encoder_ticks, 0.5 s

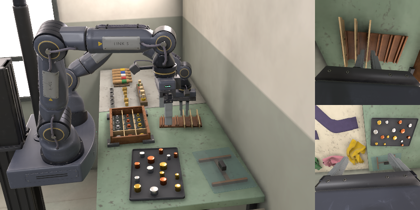R joints -1 10 -10 77 -18 90 -10, 427 -369 364, 0 0 -100, 0 100 0, 110. L joints 0 57 -2 67 -22 58 93, 605 212 58, 0 0 -100, -99 15 0, 16. Torso joints 577. Base. Camera 291 -1314 840, 11 90 -43, 99 -13 -3
2040,2159,1929,2930,1843,3066,1935,110,2046,2700,2027,2807,1795,2706,3103,16,577,0,0,2048

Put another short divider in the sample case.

2040,2159,1929,2930,1843,3066,1935,110,2054,2728,2022,2805,1794,2677,3103,16,577,0,0,2048
